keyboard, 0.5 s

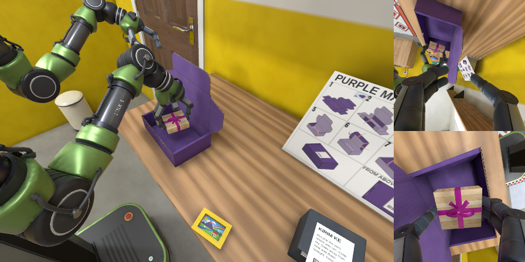R -89 427 474, 2 100 1, -92 2 -39, 72, tips 0 -44 145, 12 45 146, -12 45 146. L -180 269 717, 65 56 -52, 63 0 78, 40, tips 0 29 146, 12 -28 147, -12 -28 147. Base. Camera 1371, -2 71 70, 100 3 0

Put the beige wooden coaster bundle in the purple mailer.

R> a31 f2 w57 k1 q8 x15 L> w1 x1
